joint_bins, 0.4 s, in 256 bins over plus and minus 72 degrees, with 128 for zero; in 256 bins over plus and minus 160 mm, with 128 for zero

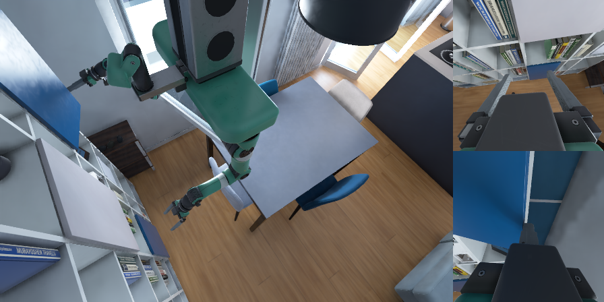R joints 56 36 78 -127 63 130, 474 -590 1393, 94 -13 -31, -13 -99 0, 0. L joints -2 -13 104 1 -49 -1, 356 184 1111, 66 -3 -75, -5 -100 0, 80. Torso joints 634. Base. Camera 266 491 2310, -27 -36 -89, -84 54 4

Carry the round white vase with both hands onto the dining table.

129 127 131 128 130 128 0 128 128 128 128 128 128 255 128 128 128 128
